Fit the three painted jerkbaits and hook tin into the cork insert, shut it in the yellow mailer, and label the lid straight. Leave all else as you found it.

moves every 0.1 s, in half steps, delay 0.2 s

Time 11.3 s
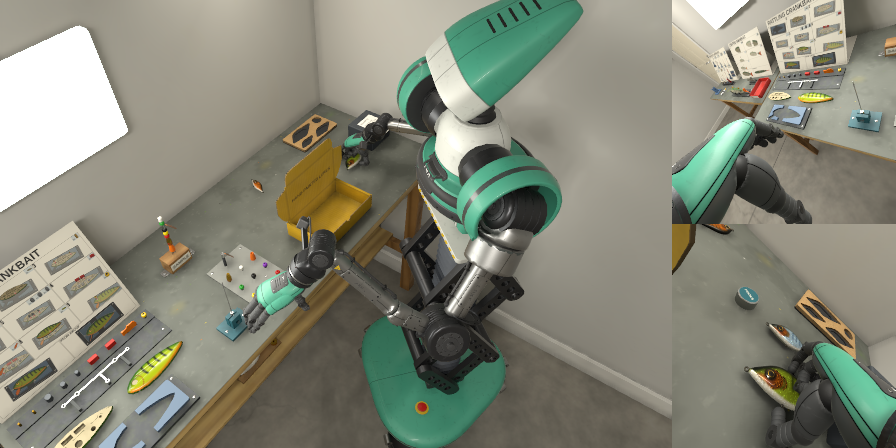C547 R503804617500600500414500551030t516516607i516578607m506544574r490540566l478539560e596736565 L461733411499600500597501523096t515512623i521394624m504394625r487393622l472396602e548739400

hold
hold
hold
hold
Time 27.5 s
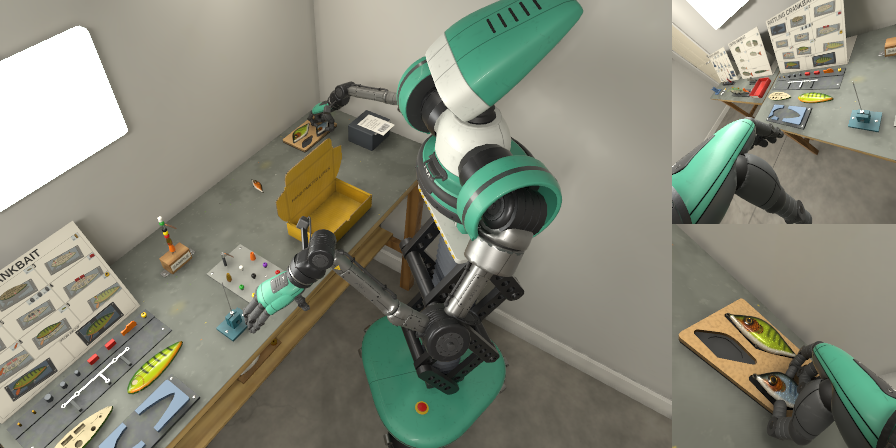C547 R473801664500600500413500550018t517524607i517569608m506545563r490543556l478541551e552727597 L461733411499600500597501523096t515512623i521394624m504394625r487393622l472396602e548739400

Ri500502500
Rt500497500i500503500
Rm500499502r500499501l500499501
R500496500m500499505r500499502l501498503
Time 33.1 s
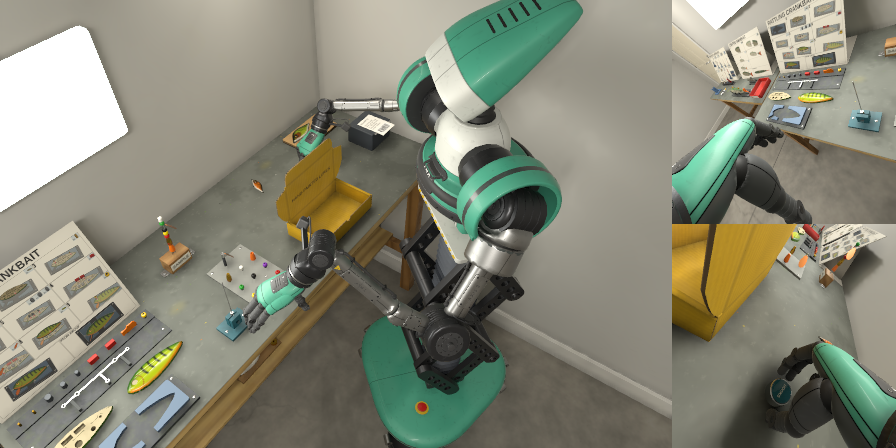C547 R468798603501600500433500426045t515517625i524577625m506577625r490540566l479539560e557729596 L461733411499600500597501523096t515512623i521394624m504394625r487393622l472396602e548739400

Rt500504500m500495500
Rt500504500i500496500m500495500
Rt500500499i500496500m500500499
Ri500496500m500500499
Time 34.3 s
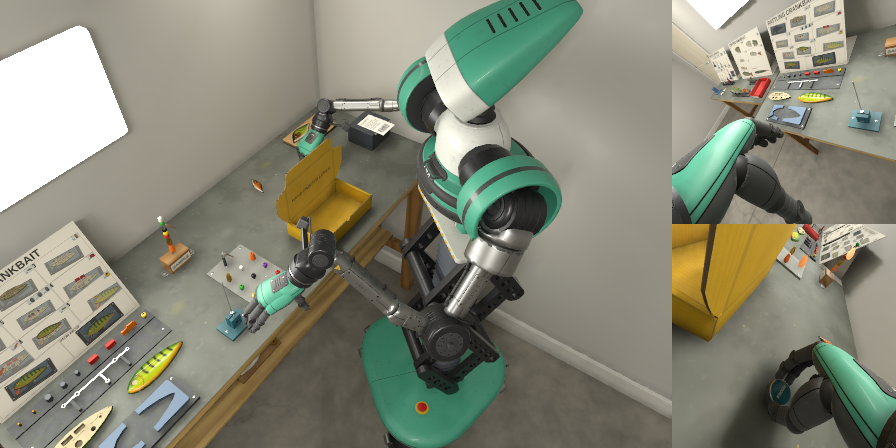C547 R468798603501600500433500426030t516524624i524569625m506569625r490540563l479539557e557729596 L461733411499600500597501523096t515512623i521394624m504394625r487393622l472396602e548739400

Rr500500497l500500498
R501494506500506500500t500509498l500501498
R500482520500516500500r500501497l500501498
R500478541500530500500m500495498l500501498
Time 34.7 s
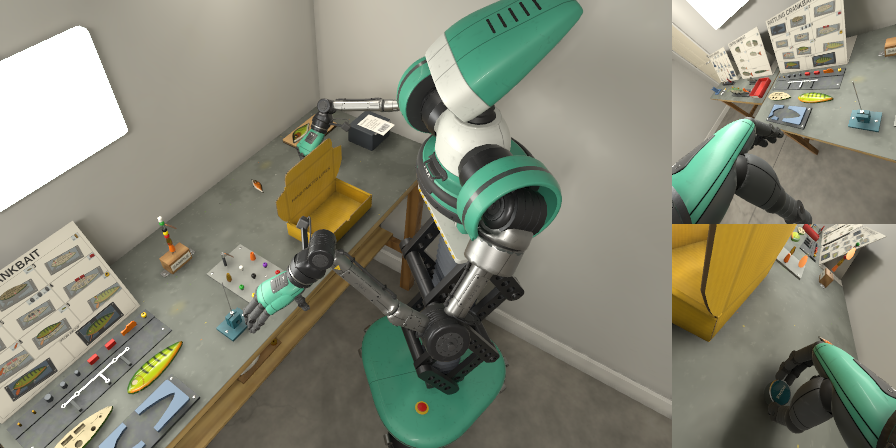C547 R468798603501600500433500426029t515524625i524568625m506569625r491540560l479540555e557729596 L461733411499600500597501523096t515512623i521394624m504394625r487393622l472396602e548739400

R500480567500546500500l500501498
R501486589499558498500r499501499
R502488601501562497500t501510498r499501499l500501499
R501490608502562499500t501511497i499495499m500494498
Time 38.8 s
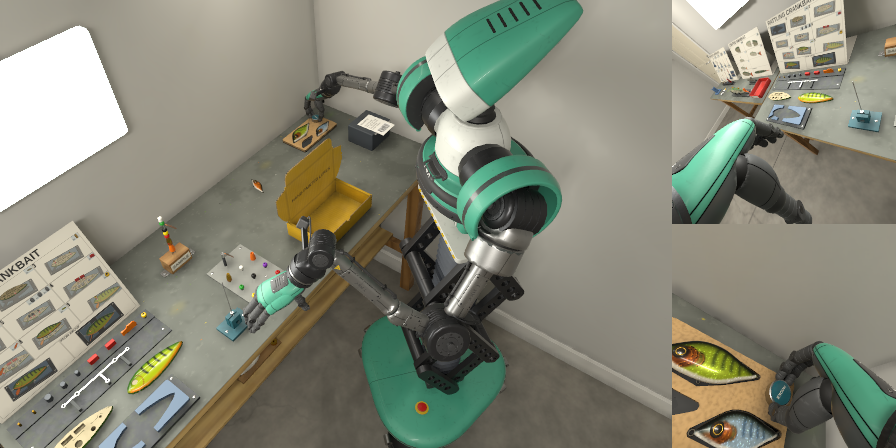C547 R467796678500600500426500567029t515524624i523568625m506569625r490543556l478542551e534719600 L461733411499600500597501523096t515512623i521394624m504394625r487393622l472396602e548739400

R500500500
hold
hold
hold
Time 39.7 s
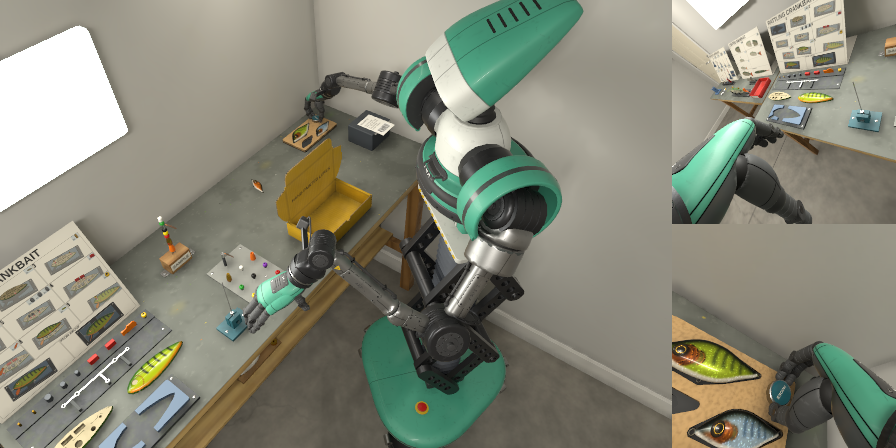C547 R467796678500600500426500567029t515524624i523568625m506569625r490543556l478542551e532718599 L461733411499600500597501523096t515512623i521394624m504394625r487393622l472396602e548739400

R500496500t500499500i500502500m500502500
Rt500498500i500503500m500502500
Rt500498500m500503500
Rm500502500
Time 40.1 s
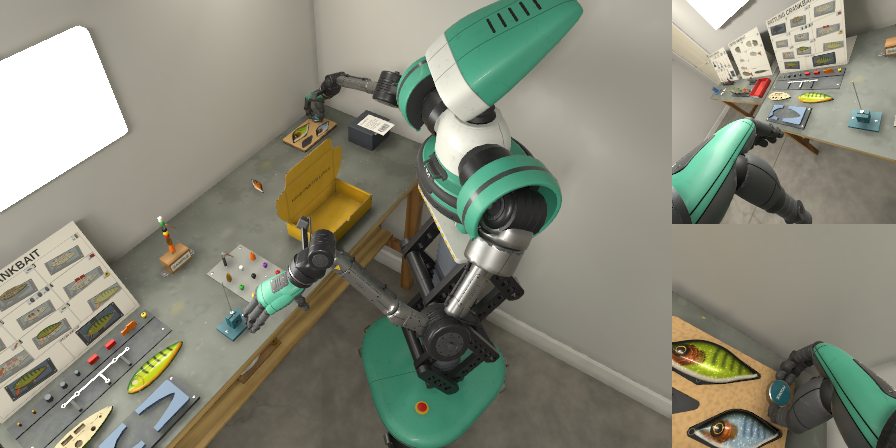C547 R467796678500600500426500567033t515522625i524569625m506571625r490543556l478542551e533719599 L461733411499600500597501523096t515512623i521394624m504394625r487393622l472396602e548739400

Ri500501500r500499502l500500502
R499498498500498500500i500501500r500498506l501498505
R502486490500488500500i500501500r500498504l500498503
R507474480499476503500i500501500r500498506l501498505
R512470462497458503500r500499505l500499504
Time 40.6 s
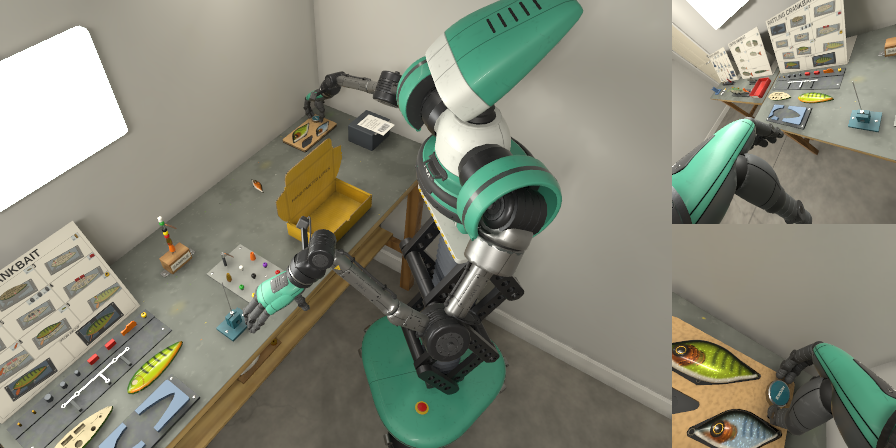C547 R467796678500600500425500567037t514521625i524571625m506573625r490542558l478541553e533719600 L461733411499600500597501523096t515512623i521394624m504394625r487393622l472396602e548739400

R515470448497442503500l501499504
R517472438498434505500
R517474432496432506500r500500501
R516474430496432506500r500500501
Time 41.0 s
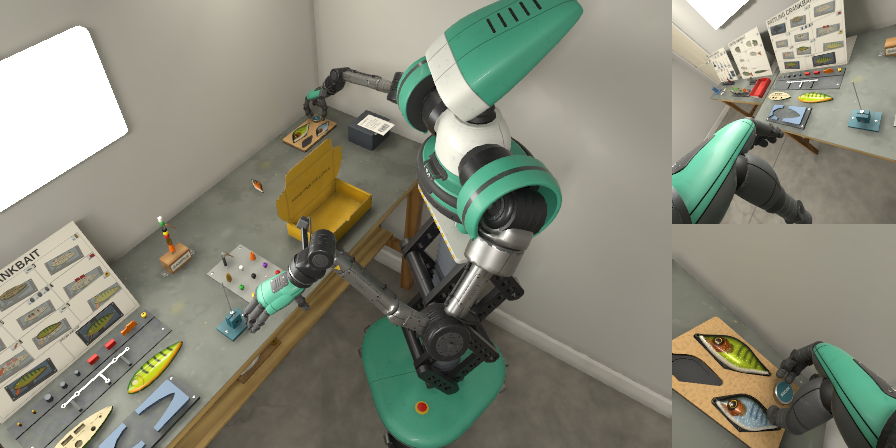C547 R469790670498600499409499542037t515521625i524572625m506573625r490540565l478539558e545721601 L461733411499600500597501523096t515512623i521394624m504394625r487393622l472396602e548739400

R514472431496432506500
R515472433498430505500
R515470433499430507500
R515470437499434507500
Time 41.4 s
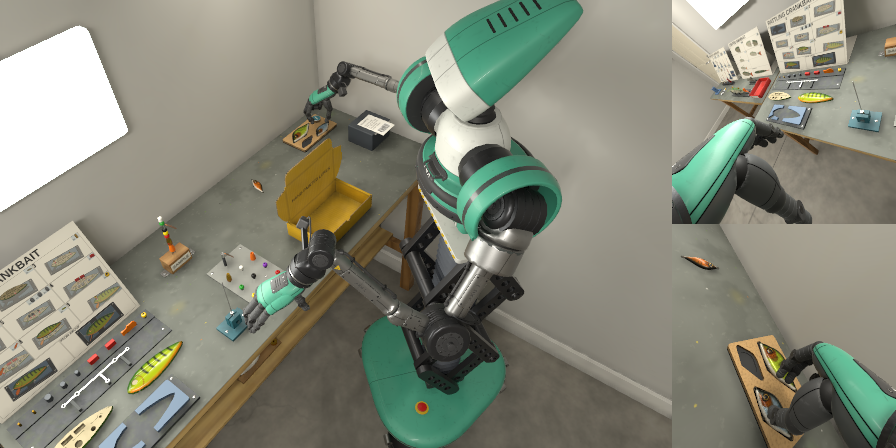C547 R472785658496600498400496500037t515520625i524572625m506573625r490540566l479539559e553723601 L461733411499600500597501523096t515512623i521394624m504394625r487393622l472396602e548739400

R513472444498438505500
R508478457497450503500
R503484472499464503500
R503492486498480501500
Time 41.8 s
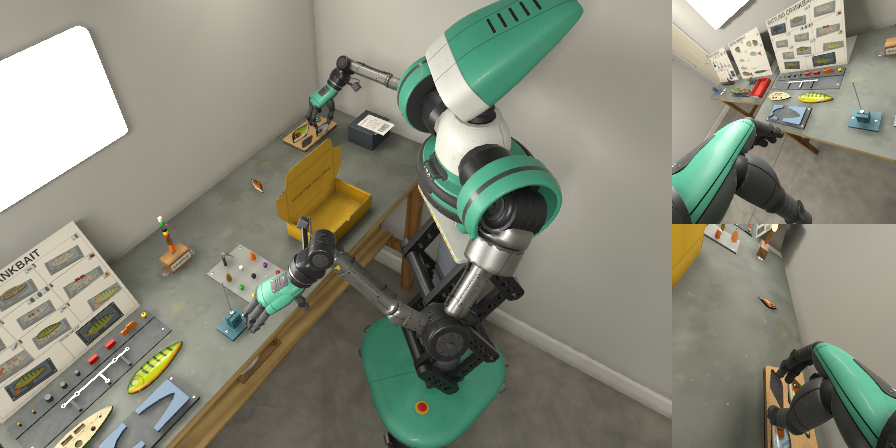C547 R475778643493600495415491448037t515520625i524572625m506573625r490540566l479539559e554722601 L461733411499600500597501523096t515512623i521394624m504394625r487393622l472396602e548739400

hold
hold
R500500500500500500500
B500500501
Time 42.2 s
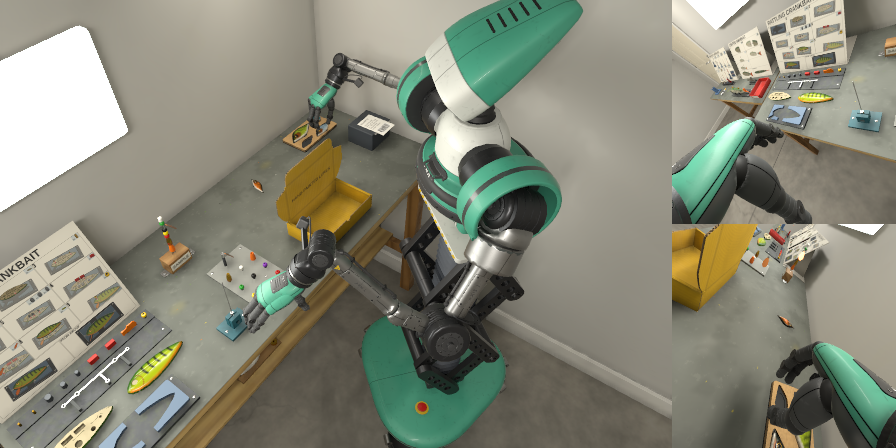C547 R476776639493600494425490434037t515520625i524572625m506573625r490540566l479539559e552721602 L461733411499600500597501523096t515512623i521394624m504394625r487393622l472396602e548739400

B501500507
B502501520
B504502535
B506503547
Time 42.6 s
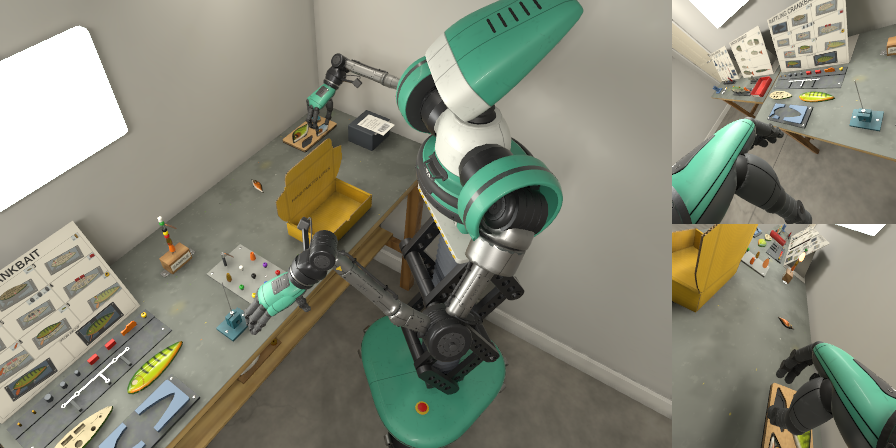C547 R475776638493600494426490434037t515520625i524572625m506573625r490540566l479539559e551721602 L462733410499600500597501524096t515512623i521394624m504394625r487393622l472396602e549739400

B507503558
B507504566
R500498500 B508504572
B509504574
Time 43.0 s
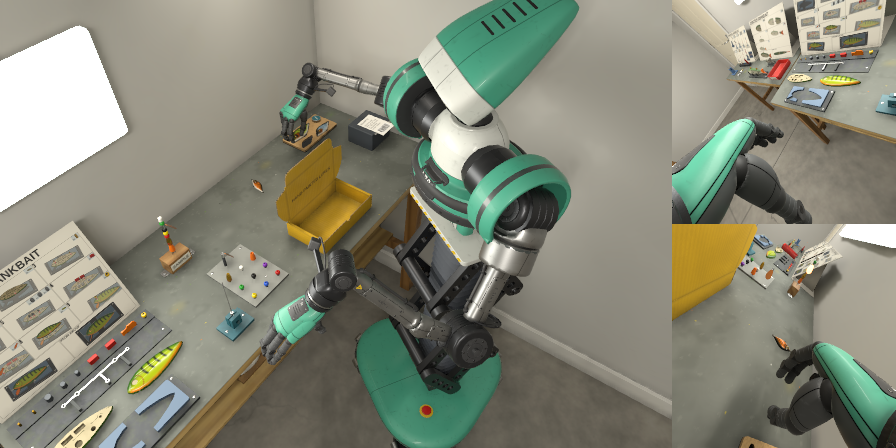C547 R449776619494600492437490423037t515520625i524572625m506573625r490540566l479539559e534721596 L473733391499600500592501539096t515512623i521394624m504394625r487393622l472396602e559739396

B508504573
B508504568
B507504561
B506503552
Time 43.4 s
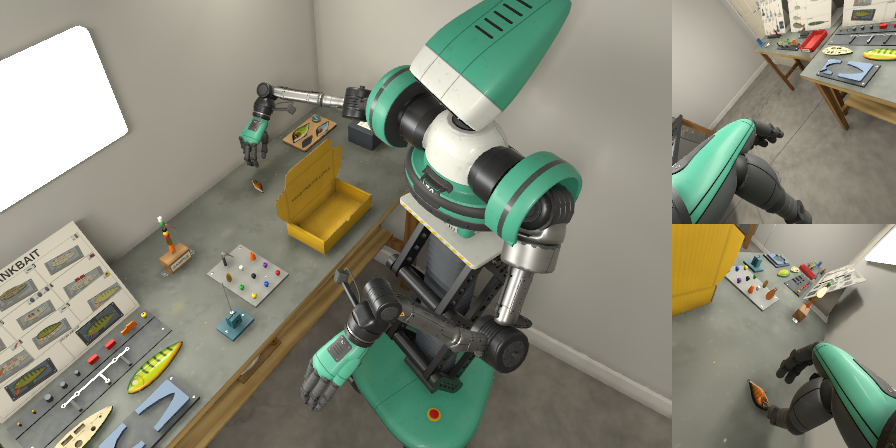C547 R421776587496600491455490411037t515520625i524572625m506573625r490540566l479539559e509721583 L493733370500600500582501558096t515512623i521394624m504394625r487393622l472396602e576739393

B505502540
B503501525
B501501510
hold
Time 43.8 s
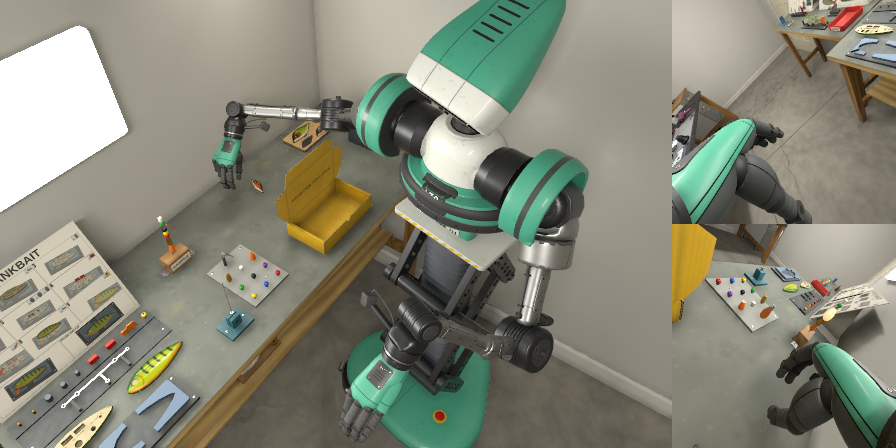C547 R407776564497600491468491406037t515520625i524572625m506573625r490540566l479539559e492720570 L507733359499600500573501568096t515512623i521394624m504394625r487393622l472396602e588739393

hold
hold
hold
Ri500501500
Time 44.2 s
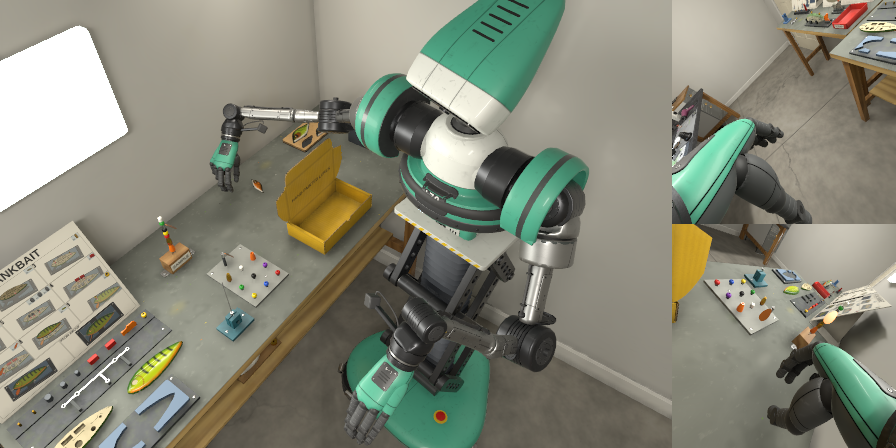C547 R406776562497600491469490405037t515520625i524572625m506573625r490540566l479539559e490721569 L510733358499600500572501569096t515512623i521394624m504394625r487393622l472396602e590739393

Rt500497500i499505501m499496498
Rt500487501i497516502m499483487
Rt500476501i494523501m499473469
Rt501472498i495526497m500476460
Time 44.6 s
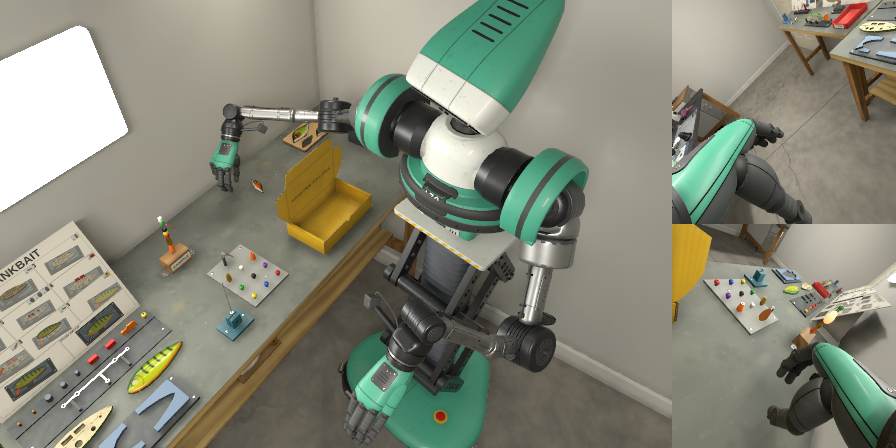C547 R406776562497600491469490405039t514519625i523575626m506571624r490540566l479539559e490721569 L509733358500600500572501569096t515512623i521394624m504394625r487393622l472396602e590739393

Rt501479497i495518496m501487466
Ri497510497
Rm501498493
Rm500500495
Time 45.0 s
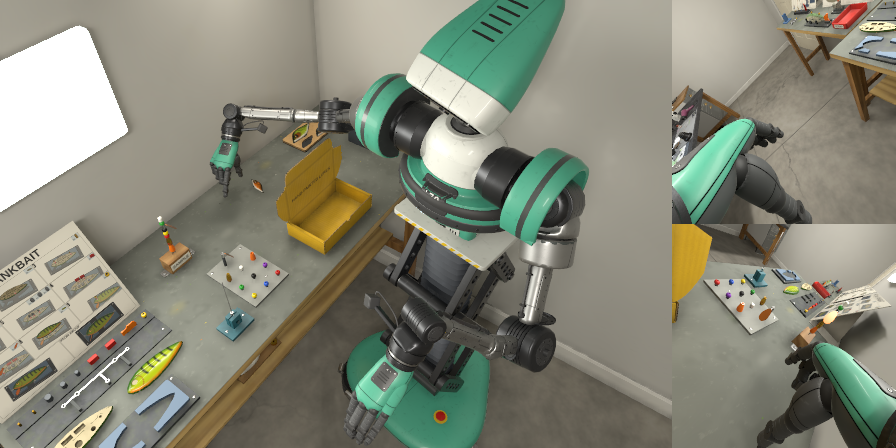C547 R406776562497600491469490405068t515490624i517604624m506543581r490540566l479539559e491721569 L509733358499600500572501569096t515512623i521394624m504394625r487393622l472396602e590739393

Rm500501496
R500498500499502498500t500502501i500497501
R505490502495506493500t499508502i499492502
R510482504488514488500t499512501i499489501
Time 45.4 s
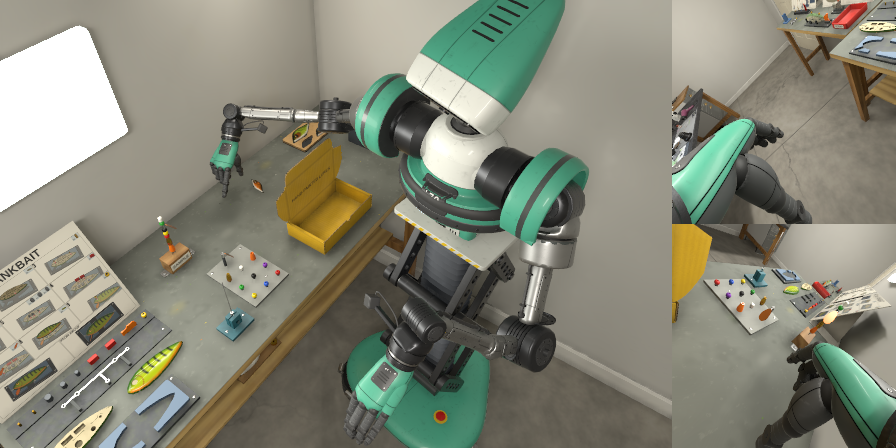C547 R406776562497600491469490405072t515488623i516606624m506543575r490540566l479539559e491721569 L509733358499600500572501569096t515512623i521394624m504394625r487393622l472396602e590739393

R516486506482530479500t500513501i500487501
R521496508481546471500i500488494
R524504510483552466500t501506500i500488488
R524508511488554462500i500488483
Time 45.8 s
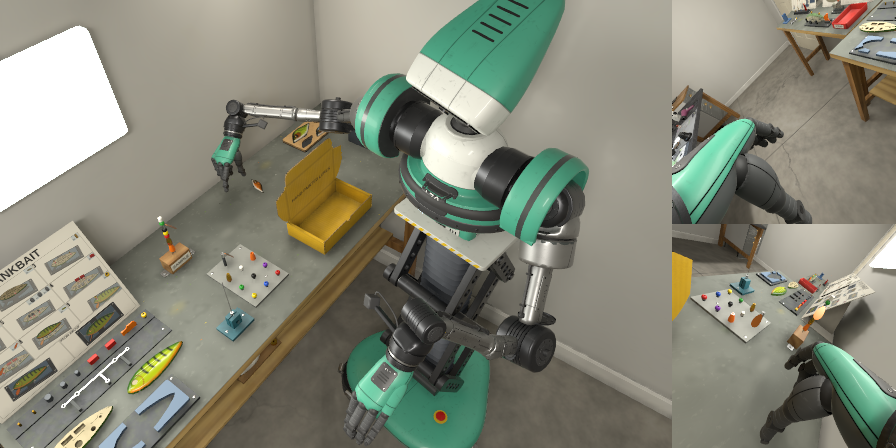C547 R409773562506598481452486413053t515499624i515592625m506544574r490540566l479539559e492721569 L509733358500600500572501569096t515512623i521394624m504394625r487393622l472396602e590739393

R523510512492556462500i501490487
R523512512497556462500t500503494i501497493
R521512513503556462500t501510487i501497499
R519512514508556462500t500511483i500498500
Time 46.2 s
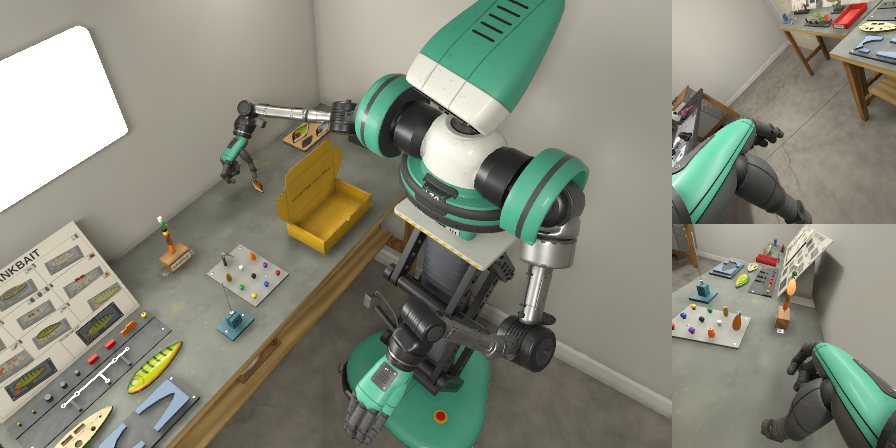C547 R414775564522592467419498441041t515504624i516576608m506544574r490540566l479539559e499724571 L509733358500600500572501569096t515512623i521394624m504394625r487393622l472396602e590739393

R518514516512558462500t500510486i500498500e535488520
R517514514516558465500t499501500i500497499
R515514515518556466500t500501503i501496499m500500498r500500498l500501499
R513512516522556469500t500502498i500501500m500500501r500500501l500500501
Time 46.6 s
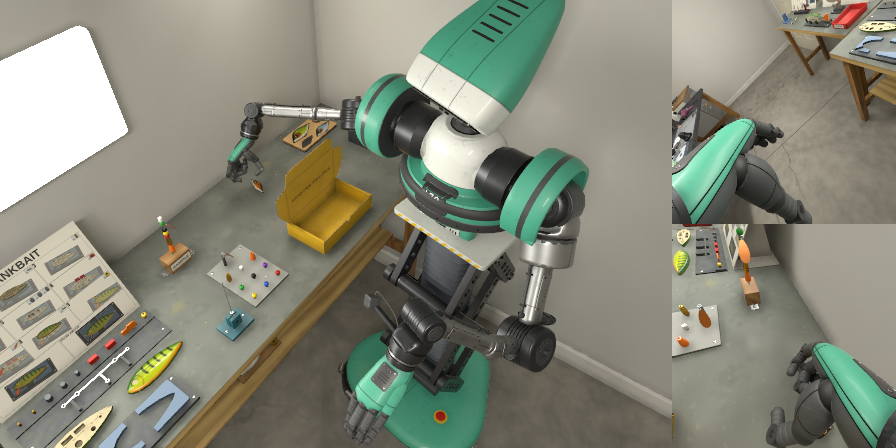C547 R418778567531587461406522474028t516516609i516574608m506544574r490540566l479539559e507723574 L509733358499600500572501569096t515512623i521394624m504394625r487393622l472396602e590739393

R511510515524556470500t500501497i500499500m500500501r500499500l500500501
R511512515527556471500t500503497i500498500m500500499r500500499l500500499
R509512516528558475500t501506497i501494498m500500497r500500497l501500497
R509510516529558477500t501502498i500502500m500500501r500500501l501500500
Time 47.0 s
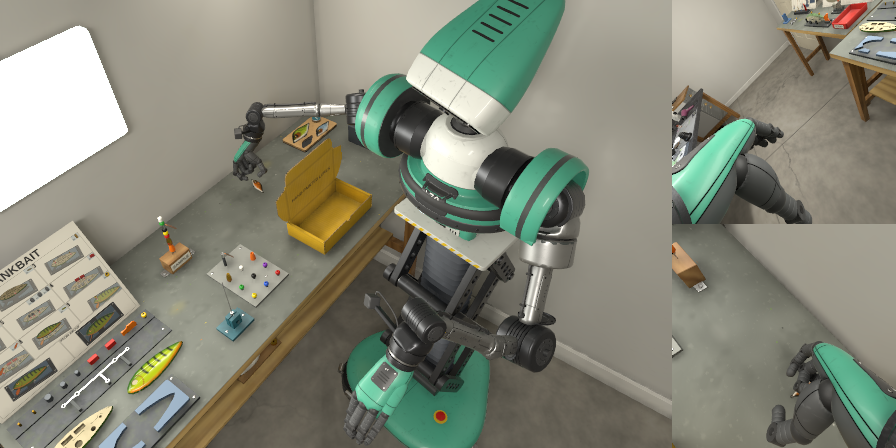C547 R422781571535585460415546524025t516518608i517573607m506543574r490540566l479539560e510720577 L509733358499600500572501569096t515512623i521394624m504394625r487393622l472396602e590739393

R507510517530558479500m500500502r500500502l500500501
R505510517531558480500m500500502r500500502
R504510516532558484500l500500501e469486498
R503510516531560487500
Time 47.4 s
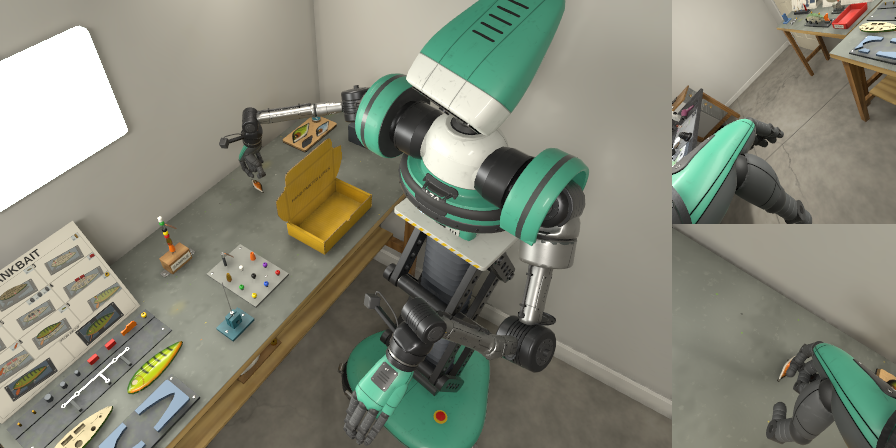C547 R424783574533587464443549566023t517521606i517573607m506543574r490540566l479539559e508717579 L509733358499600500572501569096t515512623i521394624m504394625r487393622l472396602e590739393

R503510516532560489500
R502508514531560491500
R500508515531560496500
R498510516530562498500
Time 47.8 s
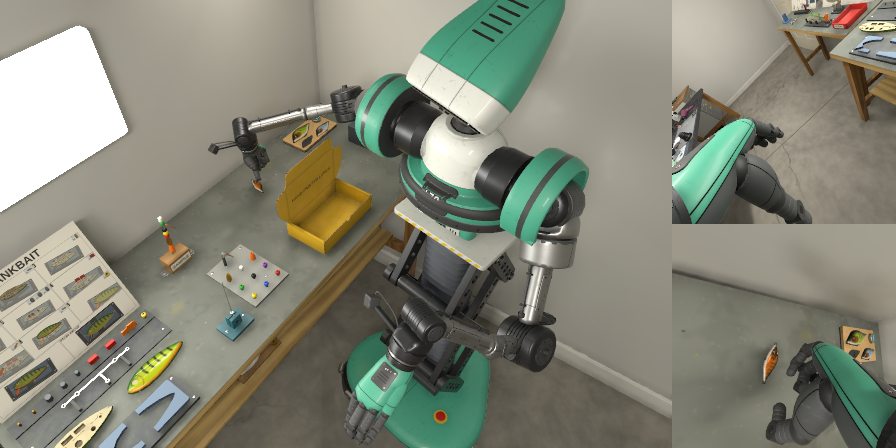C547 R424786578526592471483534593024t517520606i517574607m506543574r490540566l479539560e501715577 L509733358499600500572501569096t515512623i521394624m504394625r487393622l472396602e590739393

R500510515528562499500e459504476
R497510514527562502500e461504475
R497512514527562506500
R497512514525562509500
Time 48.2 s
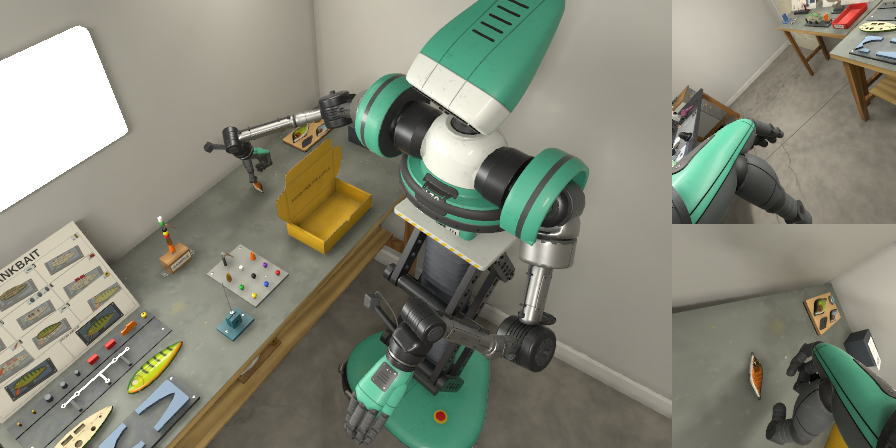C547 R424788581518596480523516596024t517520606i517574607m506543574r490540566l479539560e492717572 L509733358499600500572501569096t515512623i521394624m504394625r487393622l472396602e590739393

R497514512524560510500
R496518510522556510500
R497520508515544509500
R498520505509530507500
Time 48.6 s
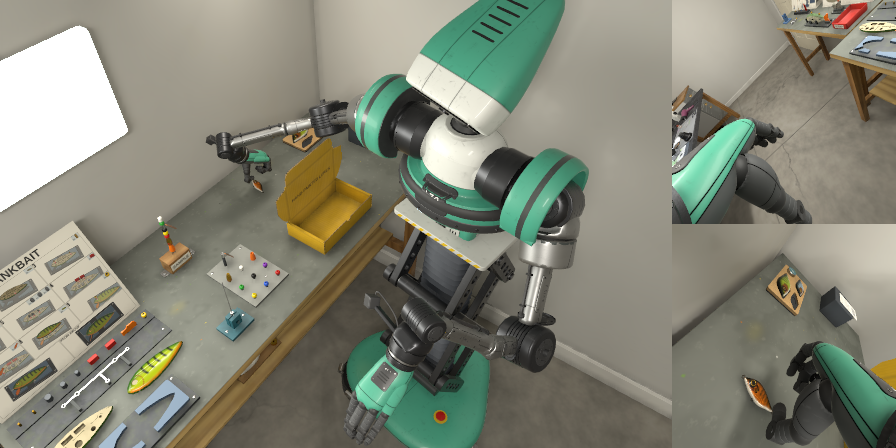C547 R422791585506600493564502577024t517520606i517574607m506543574r490540566l479539560e485720566 L509733358499600500572501569096t515512623i521394624m504394625r487393622l472396602e590739393

R499512503504516505500
hold
R500498500500500500500
hold
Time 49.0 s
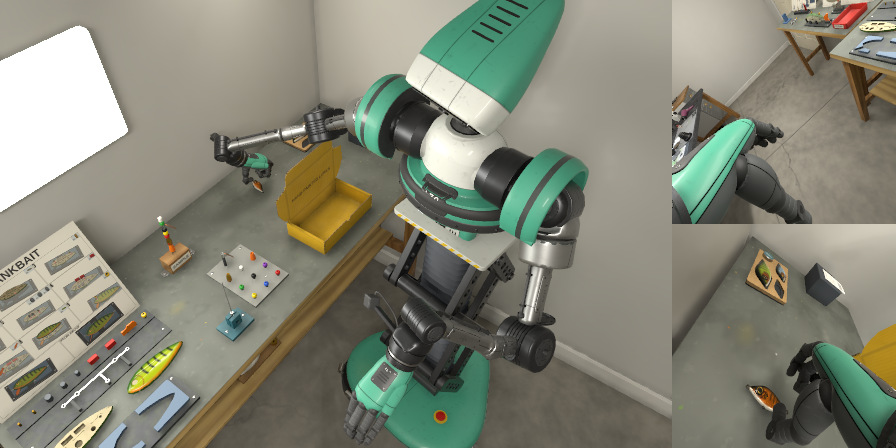C547 R422795587500600500581500559024t517520606i517574607m506543574r490540566l479539560e481722561 L509733358500600500572501569096t515512623i521394624m504394625r487393622l472396602e590739393

hold
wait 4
R498500501
hold
hold
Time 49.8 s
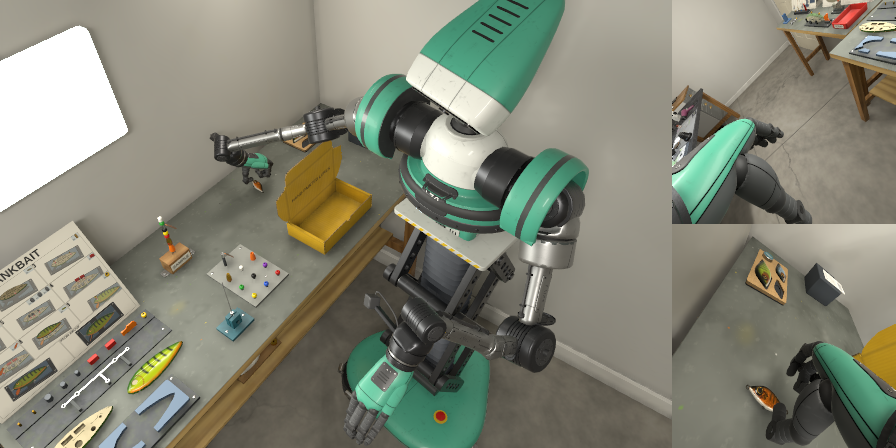C547 R422795587500600500581500559024t517520606i517574607m506543574r490540566l479539560e481722561 L509733358499600500572501569096t515512623i521394624m504394625r487393622l472396602e590739393

hold
R499500498
R497506499500498500500
R497510499500496500500
R495510498500494500500
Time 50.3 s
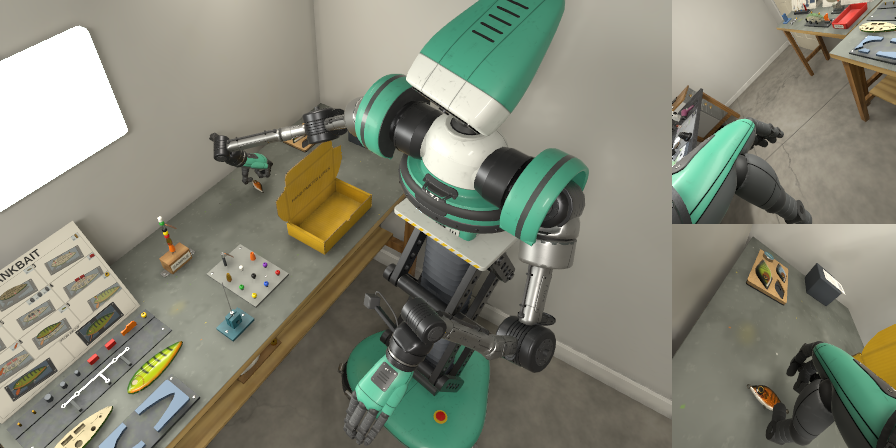C547 R421795587500600500581500559024t517520606i517574607m506543574r490540566l479539560e481722560 L509733358499600500572501569096t515512623i521394624m504394625r487393622l472396602e590739393

R495510498
R497510499500496500500
R497510497500496500500
R496510500500496500500
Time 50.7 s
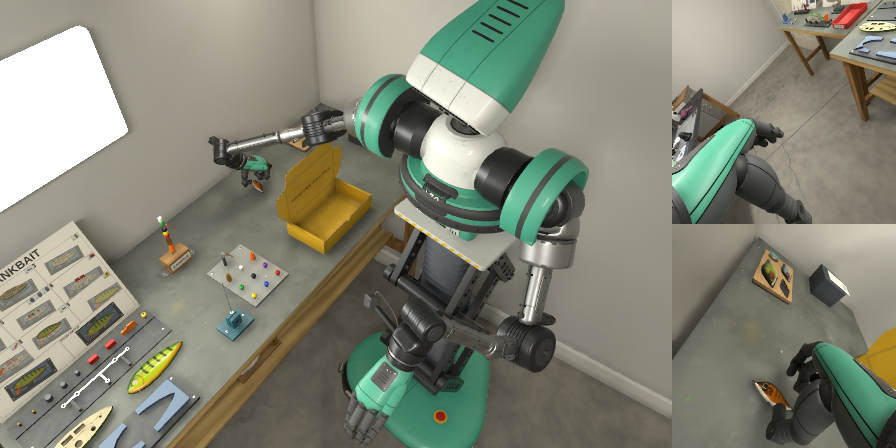C547 R420797586500600500579500562024t517520606i517574607m506543574r490540566l479539560e480722559 L509733358499600500572501569096t515512623i521394624m504394625r487393622l472396602e590739393

R496510500500496500500
R497510497501496502500
R497510499
R497510499500498500500
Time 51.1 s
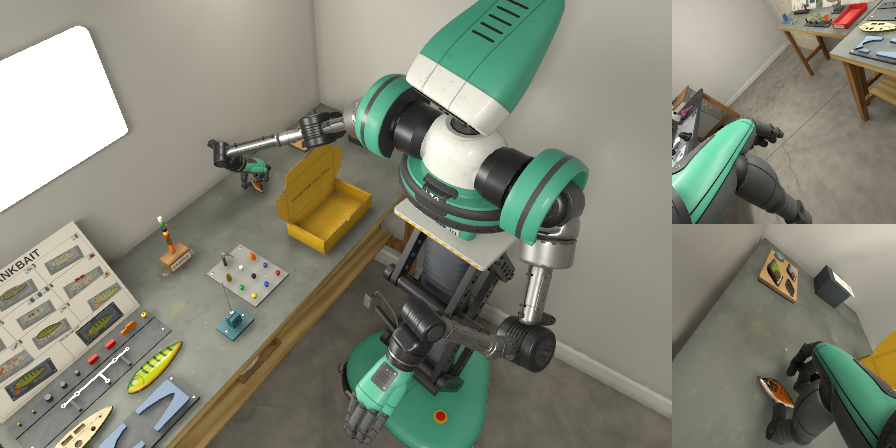C547 R419799586500600500577500564024t517520606i517574607m506543574r490540566l479539560e479723557 L509733358499600500572501569096t515512623i521394624m504394625r487393622l472396602e590739393

R497510499
R500512500500498500500
R500512500
R500510500
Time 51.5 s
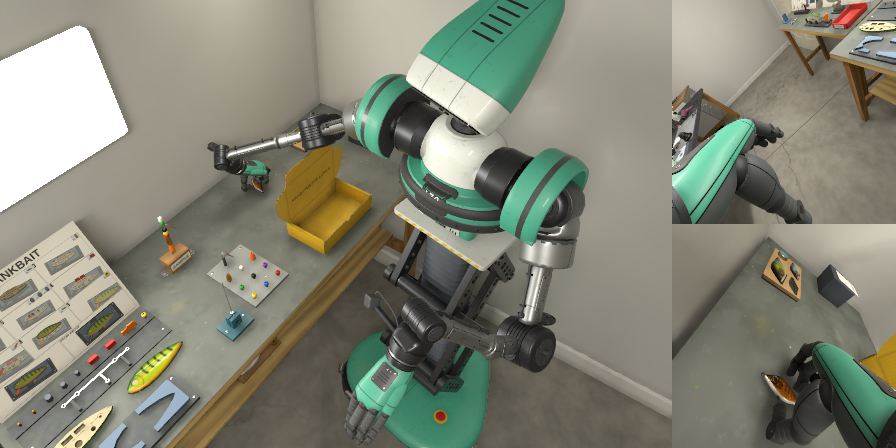C547 R419802586500600500576500565024t517520606i517574607m506543574r490540566l479539560e478723555 L509733358499600500572501569096t515512623i521394624m504394625r487393622l472396602e590739393

R500510500
R500510500
R500510500
R500500500
